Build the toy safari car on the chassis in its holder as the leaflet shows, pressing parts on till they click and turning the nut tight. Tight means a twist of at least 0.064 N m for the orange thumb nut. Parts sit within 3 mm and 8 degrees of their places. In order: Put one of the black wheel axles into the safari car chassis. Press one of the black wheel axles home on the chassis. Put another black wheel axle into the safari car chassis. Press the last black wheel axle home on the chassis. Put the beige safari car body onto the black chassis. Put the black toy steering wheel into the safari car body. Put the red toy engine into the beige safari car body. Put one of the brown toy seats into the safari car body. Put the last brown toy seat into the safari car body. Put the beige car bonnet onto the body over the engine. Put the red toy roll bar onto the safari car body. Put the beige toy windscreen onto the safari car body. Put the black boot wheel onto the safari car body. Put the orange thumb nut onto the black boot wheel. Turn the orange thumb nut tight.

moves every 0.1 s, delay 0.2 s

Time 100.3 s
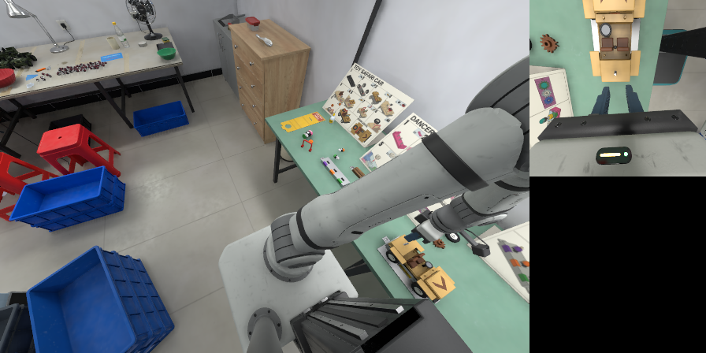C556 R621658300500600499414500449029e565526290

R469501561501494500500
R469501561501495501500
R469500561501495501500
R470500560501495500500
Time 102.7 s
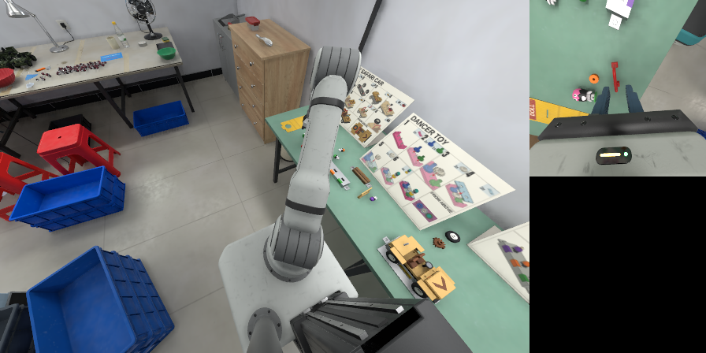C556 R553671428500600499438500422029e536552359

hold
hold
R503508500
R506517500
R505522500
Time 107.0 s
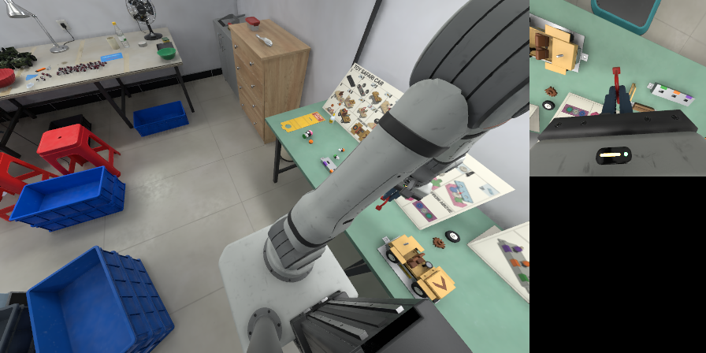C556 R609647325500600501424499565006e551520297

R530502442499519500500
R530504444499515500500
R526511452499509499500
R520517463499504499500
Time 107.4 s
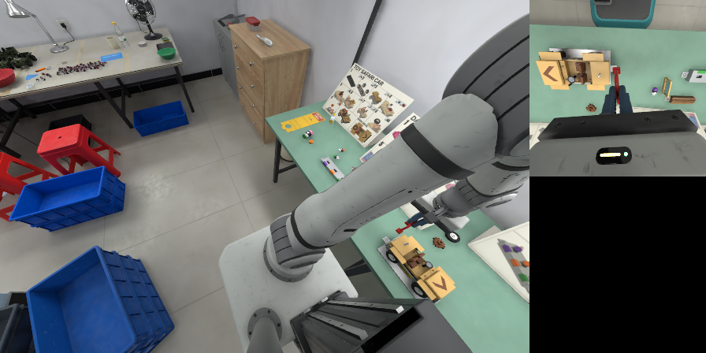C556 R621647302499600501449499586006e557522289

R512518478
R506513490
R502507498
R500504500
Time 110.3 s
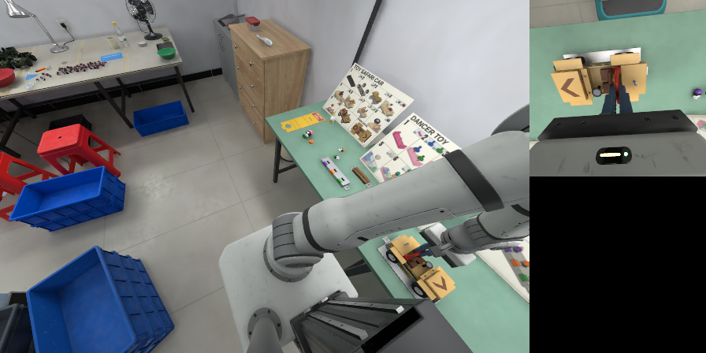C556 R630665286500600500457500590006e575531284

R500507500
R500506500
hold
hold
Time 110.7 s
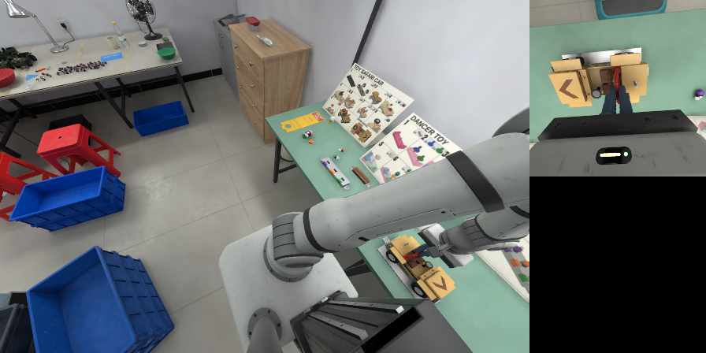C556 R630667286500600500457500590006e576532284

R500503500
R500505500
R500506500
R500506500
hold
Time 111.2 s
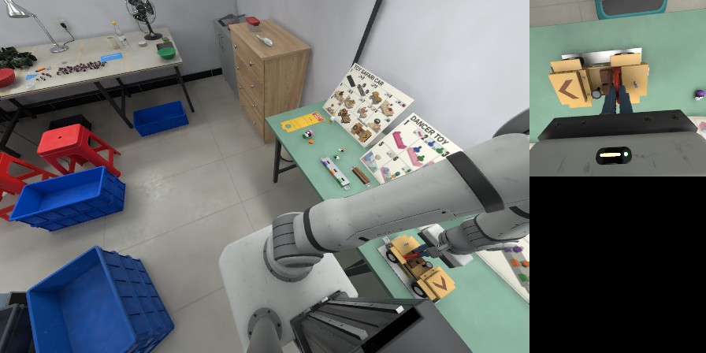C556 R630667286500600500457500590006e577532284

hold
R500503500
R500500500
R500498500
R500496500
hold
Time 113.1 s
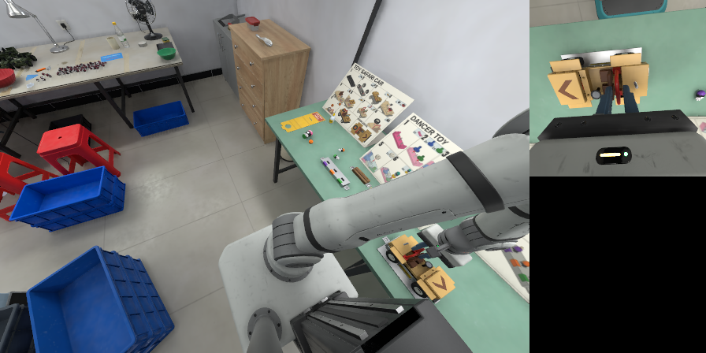C556 R630668286500600500457500590019e576533284

R500490500
R499480503500498500500
R495475517500491500500
R492479532500481500500
R491487537500470500500
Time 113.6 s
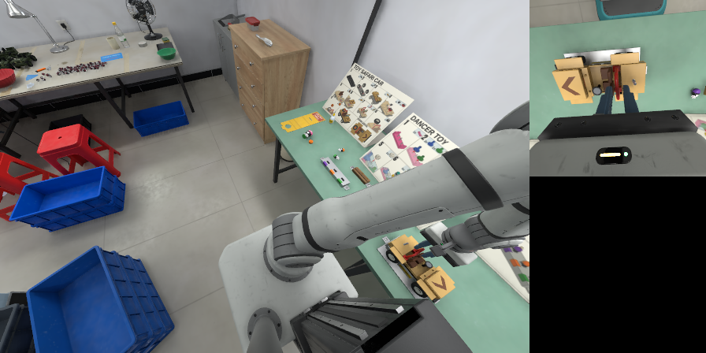C556 R630663287500600500455500589019e574531284

R492495533500462500500
R493499529500459500500
R494500528500459500500
R494500528500459500500
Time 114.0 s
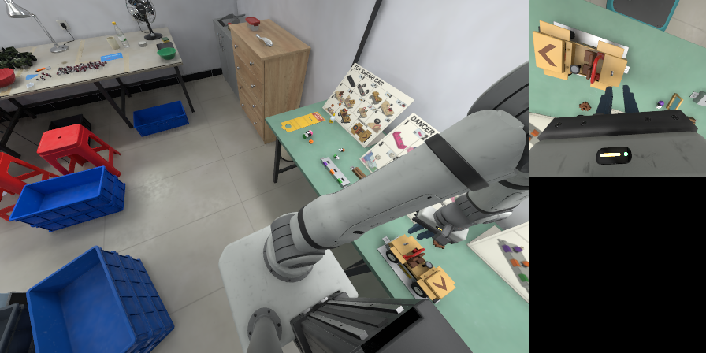C556 R627658300500600500421500561019e568527290

R494500528500458500500
R494500528500458500500
R493500528500458500500
R493500527500459500500
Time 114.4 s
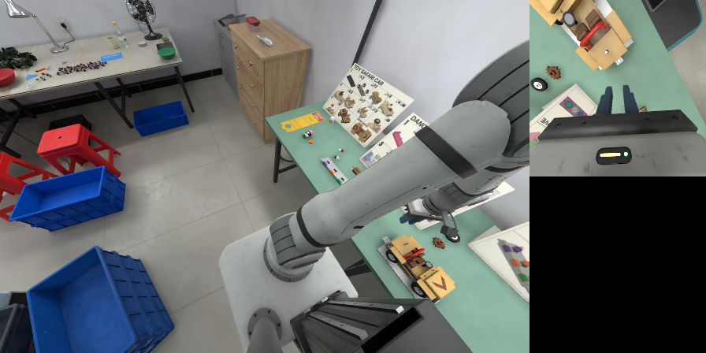C556 R624658312501600500400501507019e567527295

R493500527500459500500
R494500528500458500500
R494501528500458501500
R493502528500458501500
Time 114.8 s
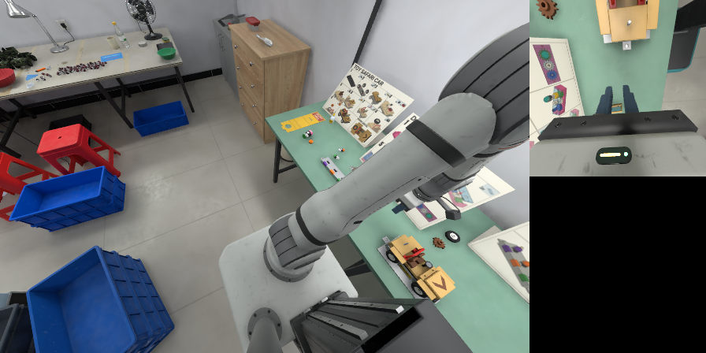C556 R621658323501600500413501451019e565527300

R493502527500459500500
R493503528500459499500
R494504527500458500500
R494506527500458500500
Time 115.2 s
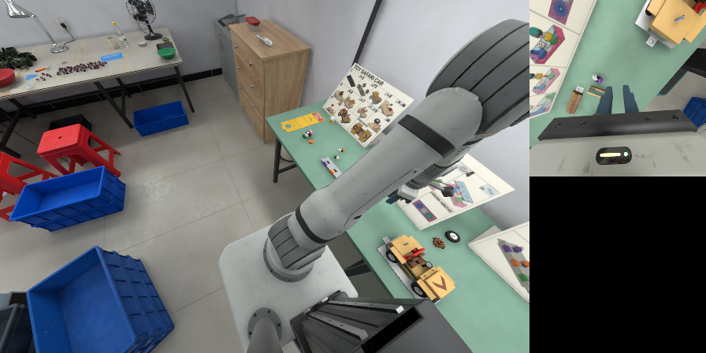C556 R618659334500600500455500411019e565529306

R494508526500458500500
R493512526500459500500
R494516526500460500500
R494526525500468500500
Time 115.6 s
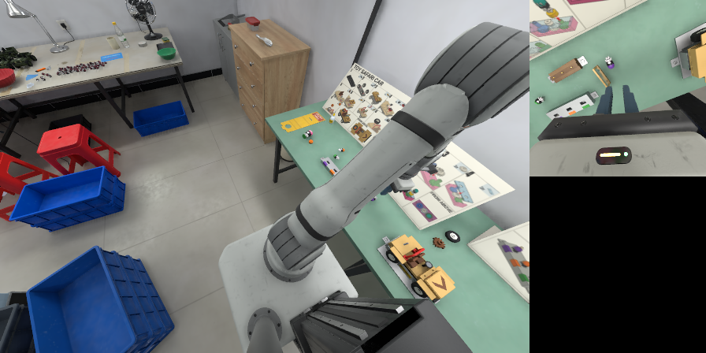C556 R616661343500600500506500400019e565531312

R495532521500478500500
R497528513500489500500
R499518506
R500508501
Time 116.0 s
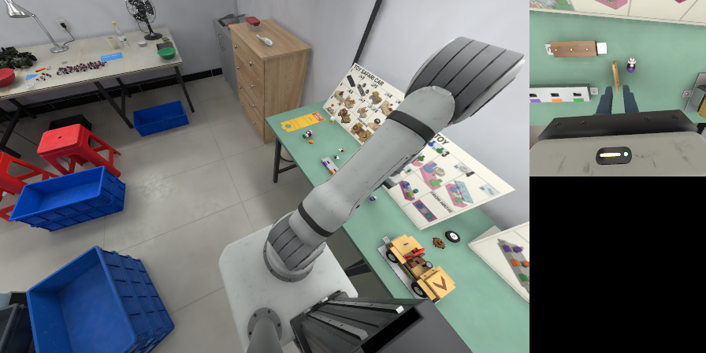C556 R613671353500600500549500413019e569537320

R500504500
hold
hold
hold
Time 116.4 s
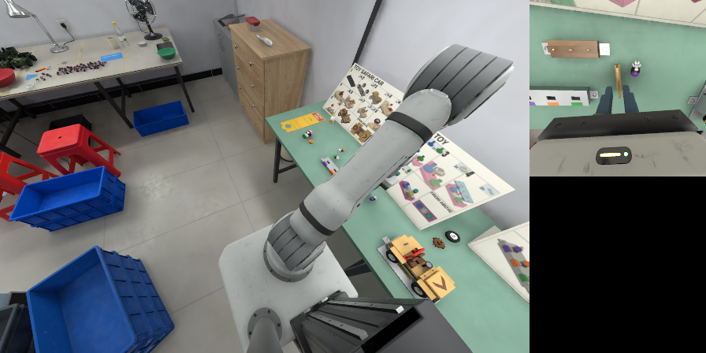C556 R613676355500600500552500415019e571540323

R501508500
R503516500
R503519500
R501516500
R500509500
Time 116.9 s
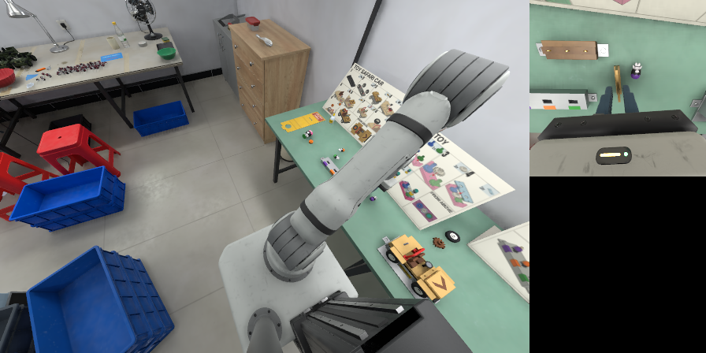C556 R614680354500600500552500415019e573542324

R500504500
hold
R500500500500500500481
R500499500
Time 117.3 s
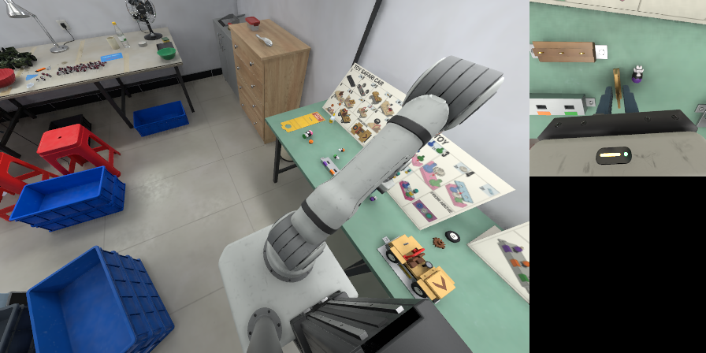C556 R614684354500600500552500415019e576545326

hold
hold
hold
R500500500
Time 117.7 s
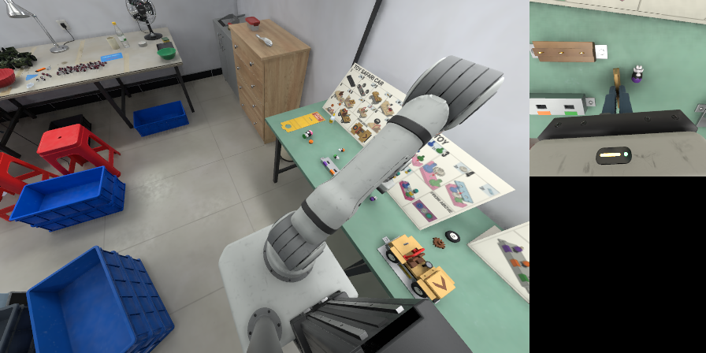C556 R614684354500600500552500415005e576545326

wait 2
R500490500
R500478498
R502461493
R503450485500501500500
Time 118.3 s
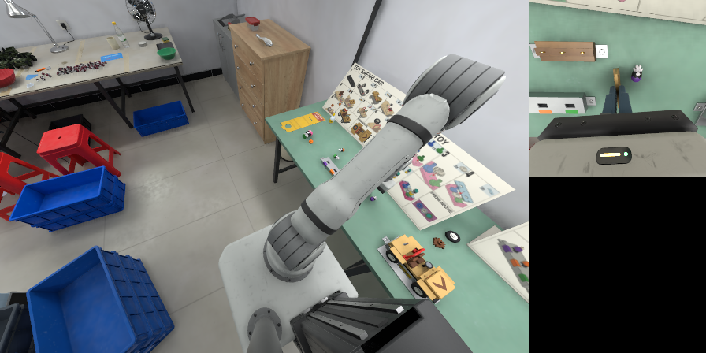C556 R614683354500600500552500415004e575544325

R507447472500502500500
R510452459
R514463448500502501500
R516473441499502501500
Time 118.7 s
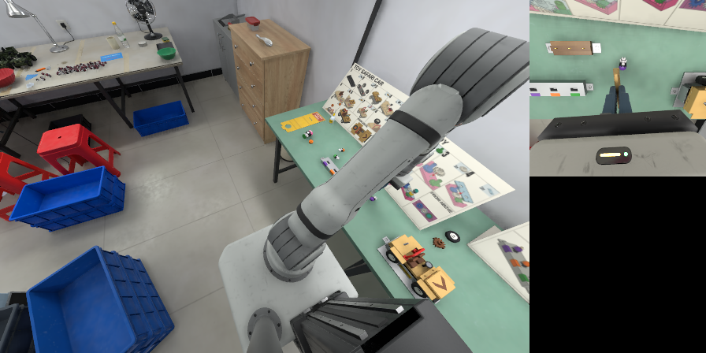C556 R616662346501600500551500414004e567533315

R517483437499502500500
R517490435499502500500
R517496434499502500500
R518499434499502500500
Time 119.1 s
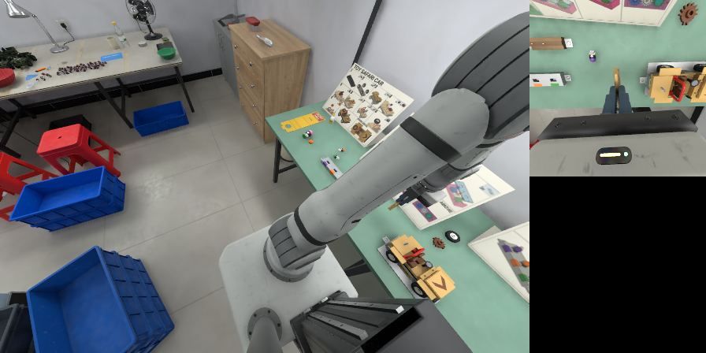C556 R622652326500600501549501413004e562526301

R518500434499502500500
R518500434499502500500
R518501434499502499500
R517504437499502499500
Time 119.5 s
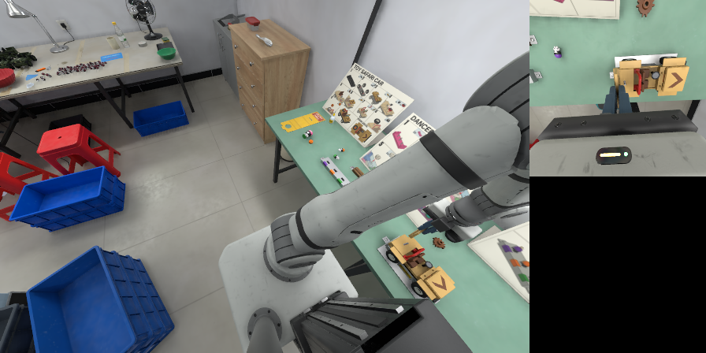C556 R630651297499600501546501411004e565525289

R514515448
R511524462
R506524480
R502516492
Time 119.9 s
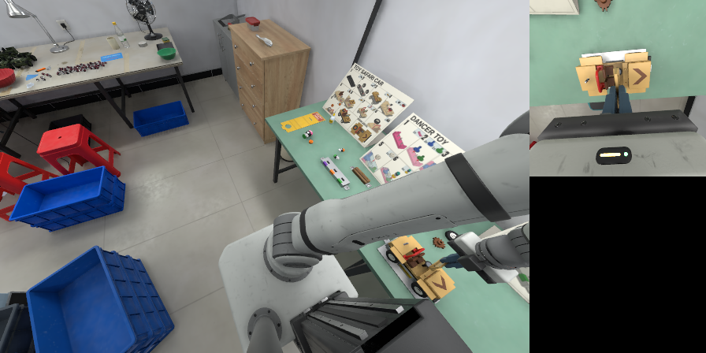C556 R636654274500600501544501410004e570528279

R500508499
R500505501
hold
R500501500
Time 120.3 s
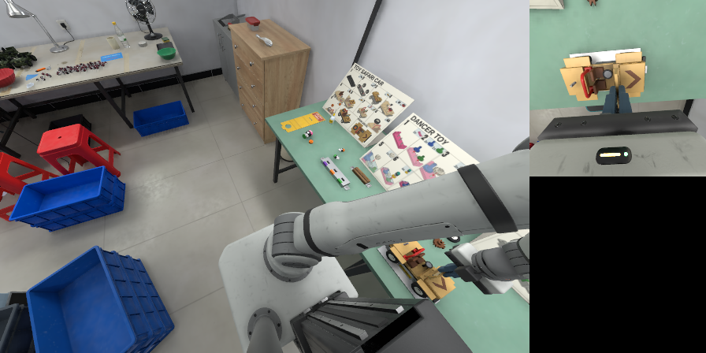C556 R637660270500600500544500410004e575532276

R500500500
hold
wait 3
R499505500
R499510501
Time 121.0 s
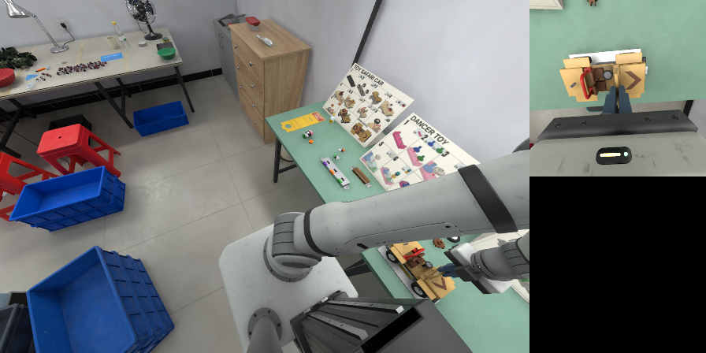C556 R637661270500600500544500410004e576532276

R499512501
R500510501
R500508500
R500507500
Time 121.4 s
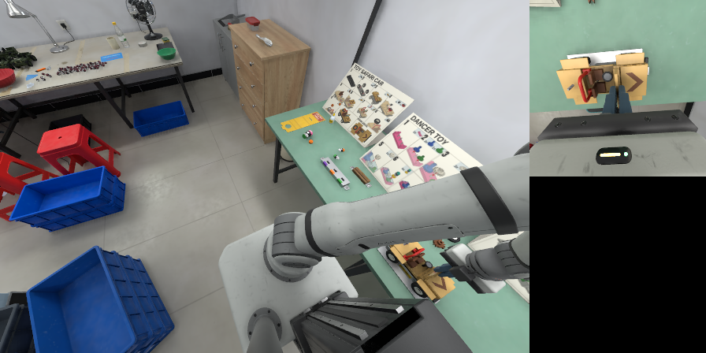C556 R637664271500600500544500410004e577533276

R500505500
hold
hold
hold
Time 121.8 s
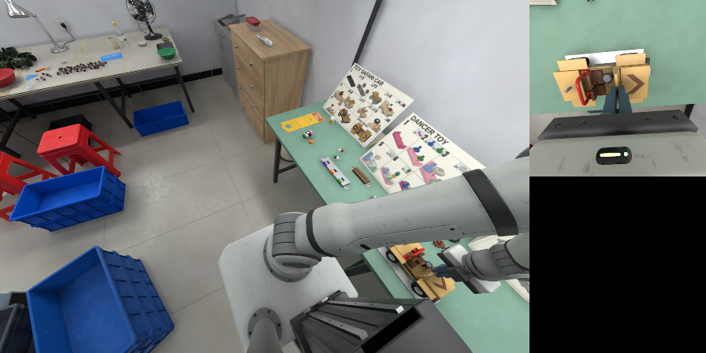C556 R637667271500600500544500410004e579535276

R500503500
R500504500
R500505500
R500506500
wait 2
R500503500
R500500500
R500498500
R500496500
hold
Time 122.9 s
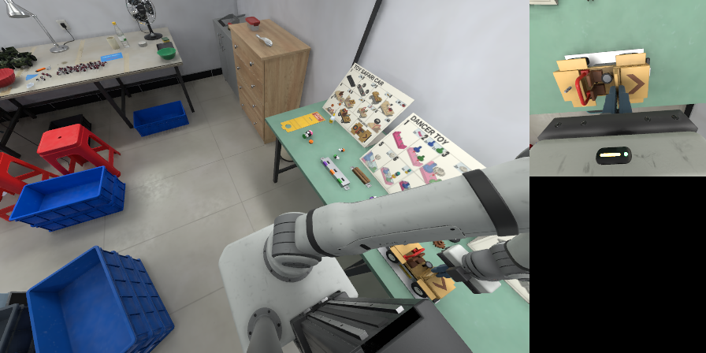C556 R637667270500600500544500410004e579535276

R500497500
hold
hold
hold
R500502500
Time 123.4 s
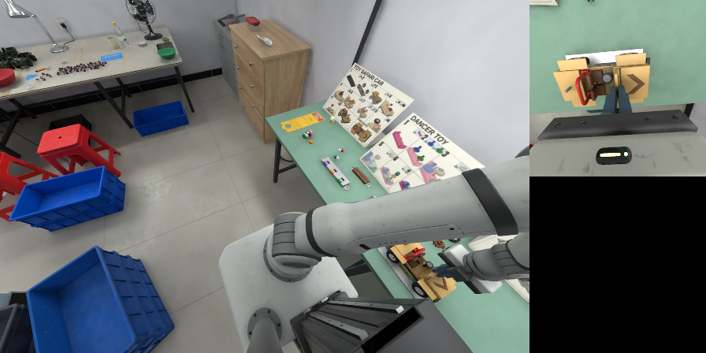C556 R637666270500600500544500410004e579534276

R500504500
R500504500
R500502500500500500513
hold
hold
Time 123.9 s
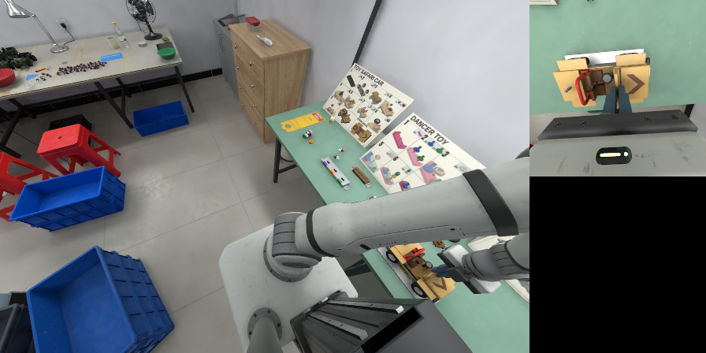C556 R637667270500600500544500410004e579535276

hold
hold
hold
hold
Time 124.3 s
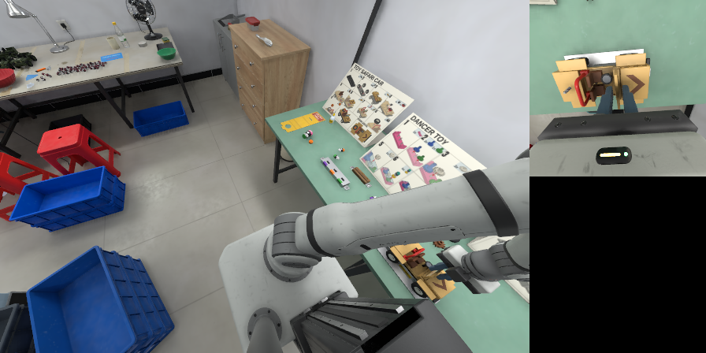C556 R637667270500600500544500410017e580535276

hold
R500489501
R504480504500499500540
R520477514500492500540
R538482524500483500540
R550490532500471500535
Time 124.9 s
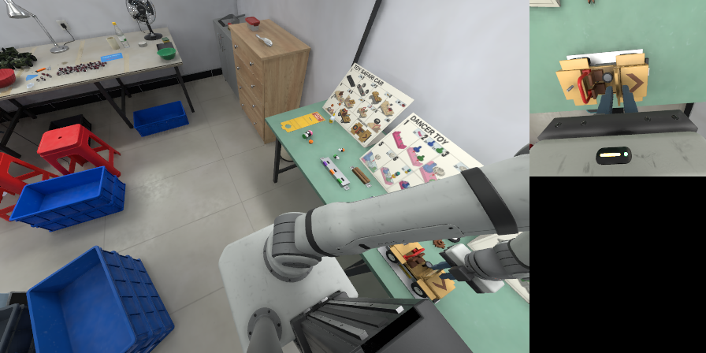C556 R638663271500600500544500410017e577533276

R552496534500462500500
R552500534500457500500
R553502534500457500500
R553506534500457499500
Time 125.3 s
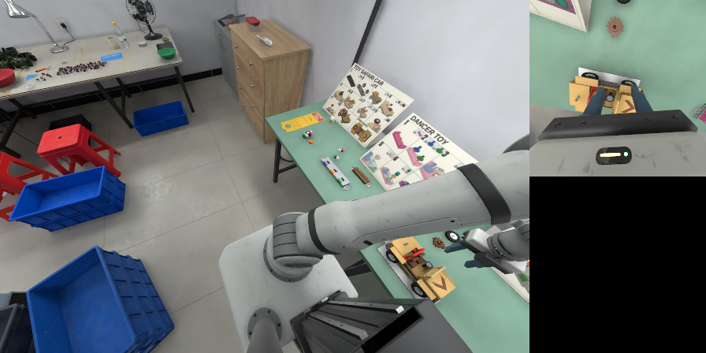C556 R653658281500600500568500427048e584539282

R551511533500457499500
R548523530500457499500
R542534527500459499500
R531543520500469499500
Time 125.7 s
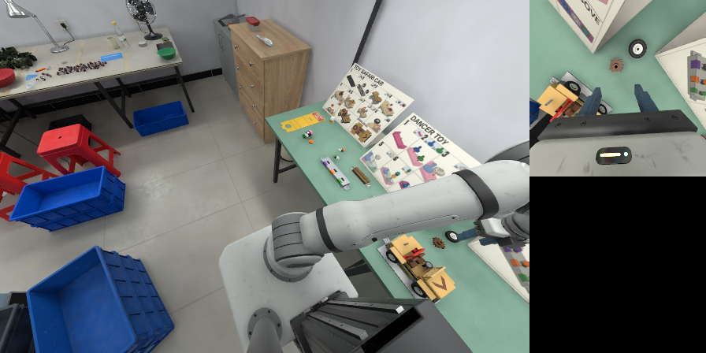C556 R674660295500600500598500479061e597554289

R520544512500481499500
R509535505500492499500
R503522502
R501509500
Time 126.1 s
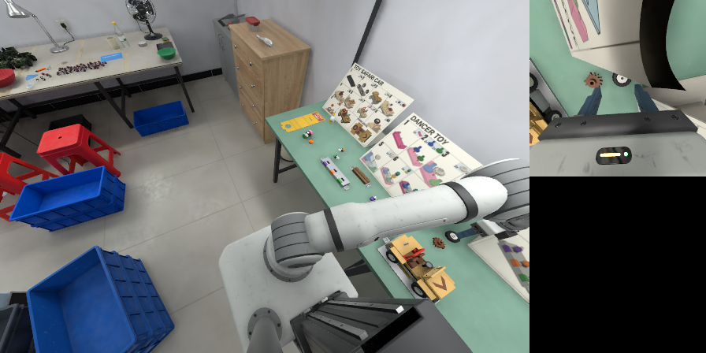C556 R690676305499600500595501531061e608574294

R500504500
hold
hold
hold
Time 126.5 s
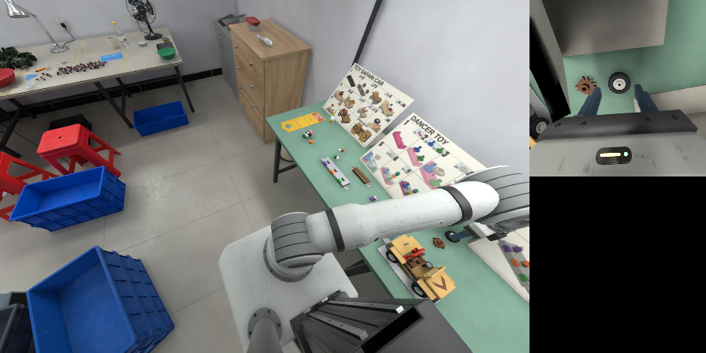C556 R691682306500600500594500533061e610578294

R501509500
R502517501
R502522501
R501517501
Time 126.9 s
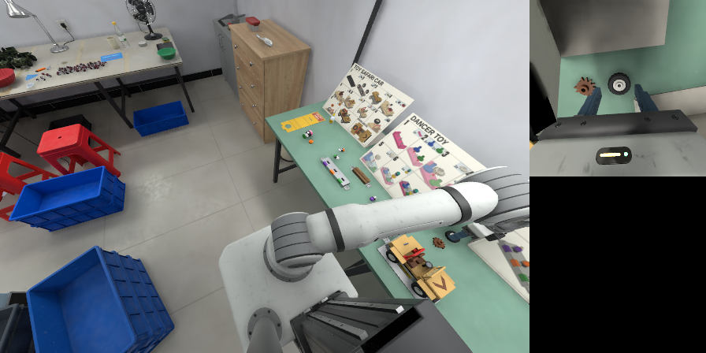C556 R691683306500600500594500533061e610579294

R500510500
hold
hold
R500500500500500500460
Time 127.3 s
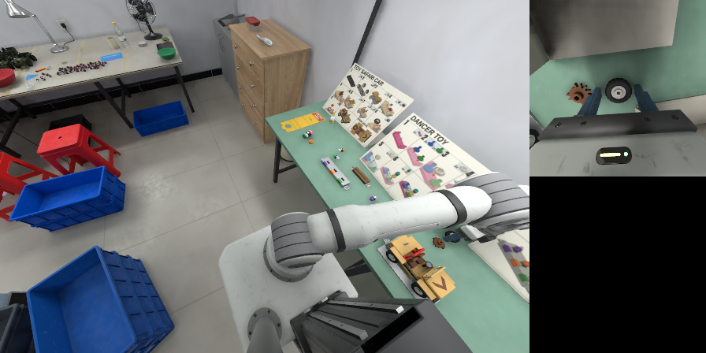C556 R691690306500600500594500533061e612584295

R500500500500500500460
R500500500500500500460
R500500500500500500460
R500500500500500500460
R500500500500500500490
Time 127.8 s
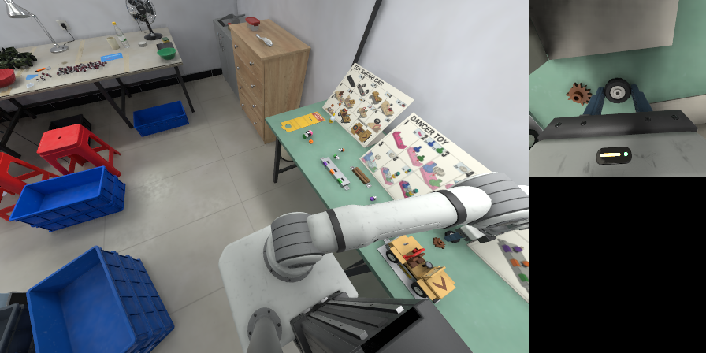C556 R691691306500600500594500533048e612584295

R499500500500500500490
R499500500500500500490
hold
hold
hold
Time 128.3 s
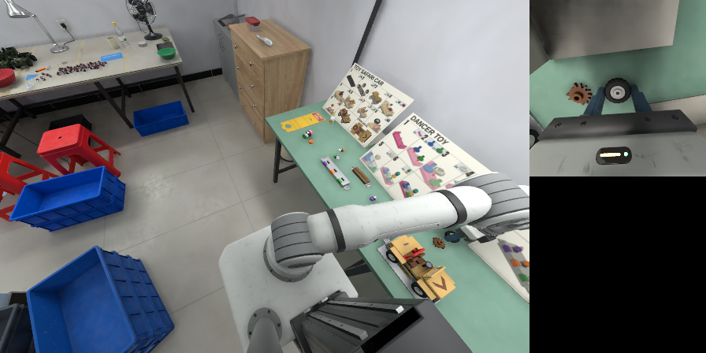C556 R691691306500600500594500533047e612584295

hold
R500490500
R500478500
R500460500
R498449500
R491442499
R479444497500499501500
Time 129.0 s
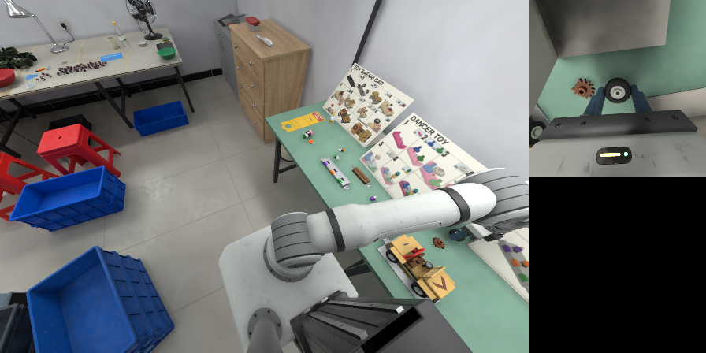C556 R691683306500600500594500533047e610578294

R462457493500498501500
R447473490500497501500
R438488489500496501500
R435495489500496500500
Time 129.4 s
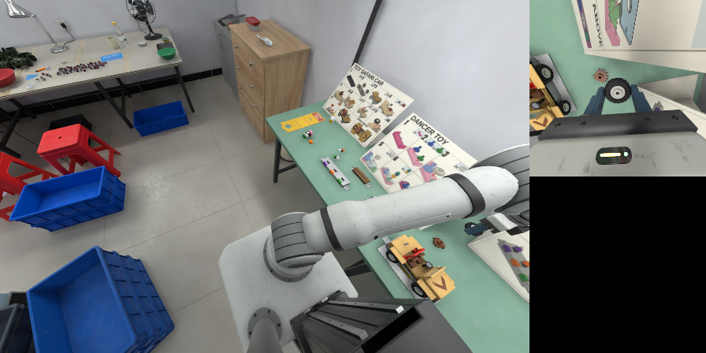C556 R683661304500600500594500534047e601560293

R435500489500496500500
R435501489500496501500
R435501489500496501500
R436502489500497501500
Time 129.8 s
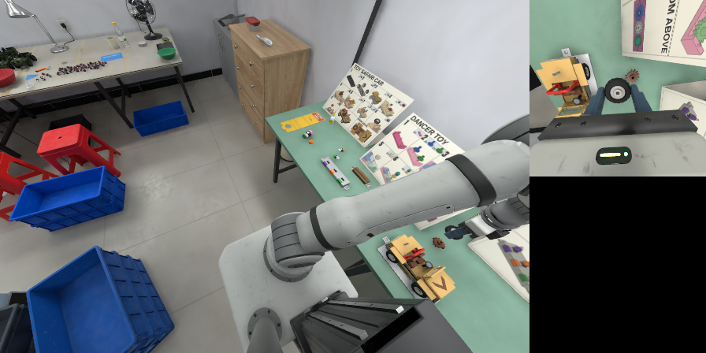C556 R661658300501600500592499538047e585540290

R444508490499498501500
R456515492499499501500
R475517496500499501500
R490513499
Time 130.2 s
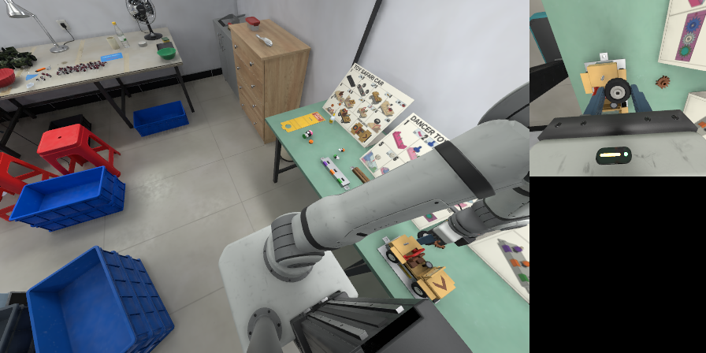C556 R633659295501600500590499543047e572529288

R499508500
hold
R500502500
hold
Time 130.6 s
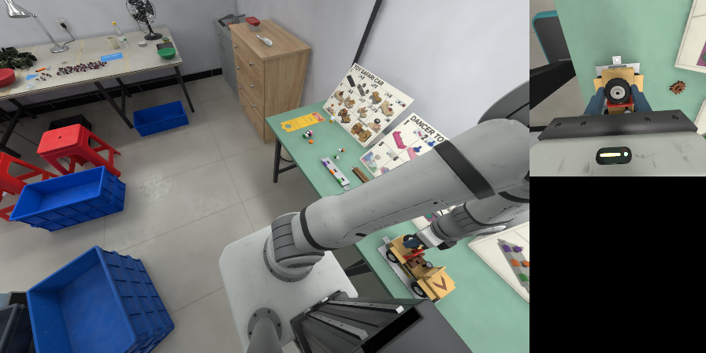C556 R626664294500600500590500544047e572530288

hold
hold
hold
hold
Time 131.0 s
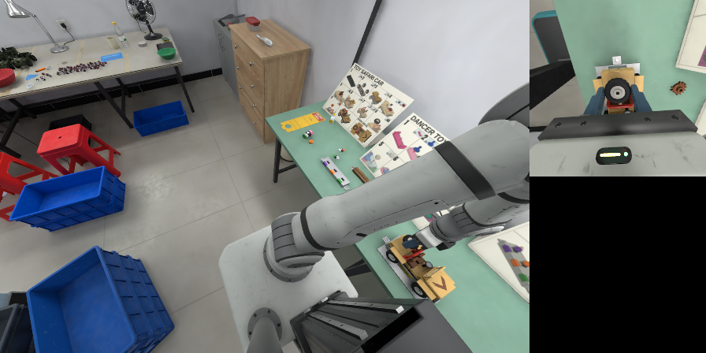C556 R626665294500600500590500544047e572530288

hold
R502505500
R502509500
R502512499
R500511500
R500510500
R500510500
